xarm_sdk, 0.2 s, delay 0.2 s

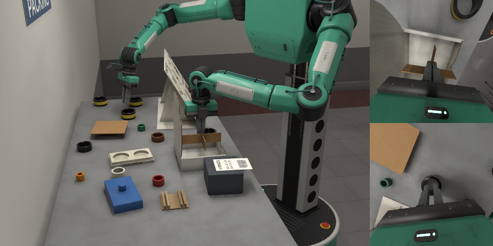R 601 -446 884, 20 1 -98, 5 -100 0, 12. L 574 76 895, 1 -1 -100, -89 46 -1, 2. Base. Camera 1413 1152 1494, -54 -75 -38, -81 59 -2
right.set_servo_cartesian([600.9, -445.9, 884.1, -180.0, -11.8, 2.6])
right.set_gripper_position(90)
left.set_servo_cartesian([574.4, 76.3, 895.1, -179.4, -0.1, -117.4])
left.set_gripper_position(16)
base.move(0.0, 0.0, 0.0)

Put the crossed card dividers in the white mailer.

right.set_servo_cartesian([600.9, -446.0, 884.0, -180.0, -11.8, 2.6])
left.set_servo_cartesian([581.0, 67.0, 884.4, -179.5, -0.1, -117.4])
left.set_gripper_position(0)
